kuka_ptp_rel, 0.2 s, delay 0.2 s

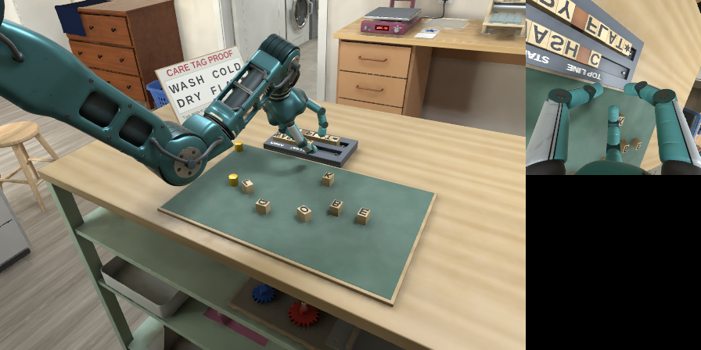R joints 17 32 88 25 -100 79, 616 -150 73, 38 -38 -84, -18 -93 33, 38, tips 0 -27 152, 23 14 152, -24 14 152. Torso joints 689. Base. Camera -90 -481 494, 69 46 -55, 52 -85 -6

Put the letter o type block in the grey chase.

PTP_REL {A1 1.29, A2 -5.40, A3 7.81, A4 -7.50, A5 -3.28, A6 -23.85}
GRIP(37.3)
